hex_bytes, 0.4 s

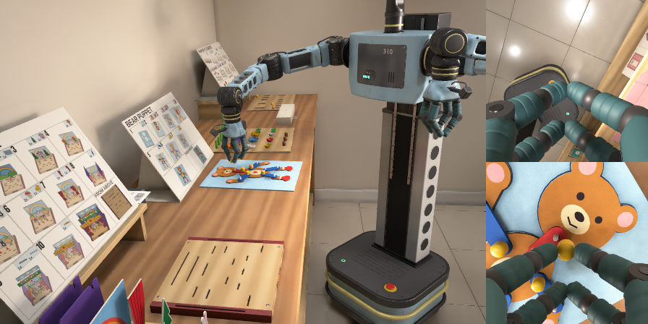R -60 506 1343, 2 100 2, -60 0 80, 11, tips 19 -14 131, 19 13 131, -19 6 130, -19 -7 130. L 487 339 1001, 0 100 0, -98 0 -20, 0, tips 19 6 130, 19 -7 131, -19 -8 131, -19 5 131. Base. Camera 1343, -3 37 93, 100 7 0

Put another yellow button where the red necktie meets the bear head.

7F27AA85D800800800FFF800800800800800800800800800800800800800800800800800800FFF800800800800800800800800800800800800800800800
